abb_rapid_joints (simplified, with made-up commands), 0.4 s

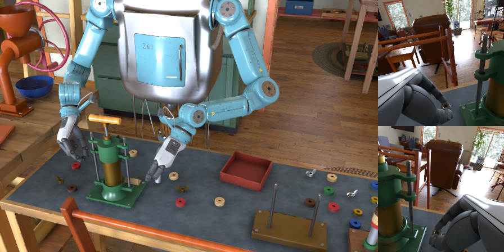R joints 20 25 -28 105 24 -57 55, 513 -128 110, 10 52 -85, 98 -18 0, 6, tips 15 32 124, 16 60 125, 6 46 63. L joints 33 34 -46 99 26 -50 68, 534 119 108, 9 -52 -85, -99 -16 -1, 5, tips 15 -32 125, 16 -61 126, 6 -44 68. Torso joints 347. Base. Camera 1319 493 788, -82 -26 -51, -30 95 0
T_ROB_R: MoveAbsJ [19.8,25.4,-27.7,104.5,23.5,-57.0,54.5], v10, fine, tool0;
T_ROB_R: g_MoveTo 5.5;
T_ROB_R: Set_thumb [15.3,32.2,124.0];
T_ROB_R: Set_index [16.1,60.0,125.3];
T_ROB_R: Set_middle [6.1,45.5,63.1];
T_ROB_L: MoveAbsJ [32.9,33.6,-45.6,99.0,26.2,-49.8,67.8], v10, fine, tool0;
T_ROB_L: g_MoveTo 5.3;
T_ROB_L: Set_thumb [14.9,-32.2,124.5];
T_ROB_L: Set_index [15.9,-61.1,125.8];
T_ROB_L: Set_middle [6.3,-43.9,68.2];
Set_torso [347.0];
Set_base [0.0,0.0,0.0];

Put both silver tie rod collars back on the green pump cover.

T_ROB_R: MoveAbsJ [32.1,27.4,-27.3,109.9,36.2,-70.4,50.8], v300, fine, tool0;
T_ROB_R: g_MoveTo 0.0;
T_ROB_R: Set_thumb [16.1,43.1,120.8];
T_ROB_R: Set_index [16.6,50.8,122.7];
T_ROB_R: Set_middle [6.1,45.5,63.0];
T_ROB_L: MoveAbsJ [43.3,35.6,-44.5,107.2,38.7,-62.0,64.2], v300, fine, tool0;
T_ROB_L: g_MoveTo 0.0;
T_ROB_L: Set_thumb [15.3,-37.6,123.3];
T_ROB_L: Set_index [15.8,-56.0,124.7];
T_ROB_L: Set_middle [6.2,-43.9,68.0];
Set_base [0.1,0.0,0.0];
